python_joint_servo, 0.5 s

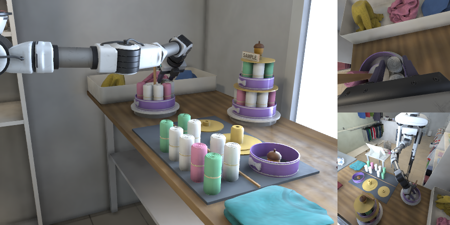R joints 25 85 -84 49 -63 67 -60, 957 142 135, 15 65 -74, 98 -22 0, 47. Torso joints 646. Base. Camera 33 -964 449, 62 72 -31, 76 -65 0
arm.servo_j([0.432, 1.480, -1.458, 0.859, -1.098, 1.177, -1.047])
arm.gripper.move(0.047)
torso.move(0.646)
base.move(0.000, 0.000, 0.000)

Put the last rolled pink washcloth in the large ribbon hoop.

arm.servo_j([0.605, 1.543, -1.477, 1.057, -1.140, 1.088, -0.803])
arm.gripper.move(0.051)
